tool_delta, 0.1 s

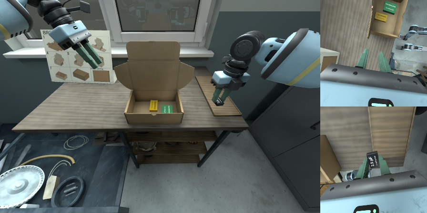R 255 305 352, -1 100 1, 99 1 14, 29. L -241 168 402, 37 93 0, 1 0 -100, 30. Base. Head 0 45. Camera 1149, 0 71 71, 100 0 0

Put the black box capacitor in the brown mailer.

R506448481500499507494 L500500500
